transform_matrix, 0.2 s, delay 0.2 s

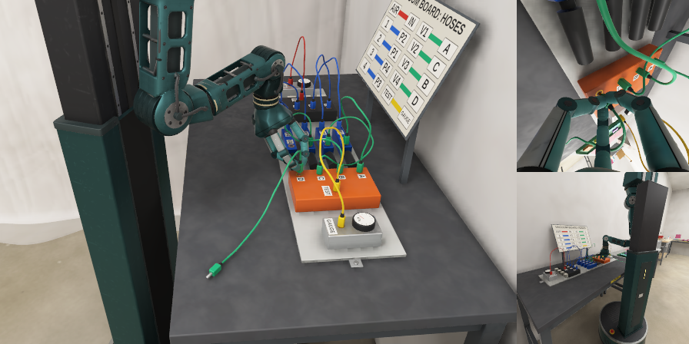R 260 137 69, 58 -22 -78, 73 -29 62, 2, tips 0 -2 147, 11 6 151, -12 7 151. Base. Camera 466 -775 647, -26 80 -54, 95 31 0
matrix: 0.365 0.727 0.581 0.260 0.931 -0.294 -0.217 0.137 0.013 0.620 -0.784 0.069; gripper: 0.002; thumb: 0.000 -0.002 0.147; index: 0.011 0.006 0.151; middle: -0.012 0.007 0.151
base: 0.000 0.000 0.000

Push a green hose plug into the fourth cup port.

matrix: 0.365 0.727 0.582 0.262 0.931 -0.294 -0.217 0.136 0.013 0.621 -0.784 0.053; gripper: 0.017; thumb: 0.000 0.005 0.142; index: -0.024 -0.010 0.121; middle: 0.022 -0.009 0.122
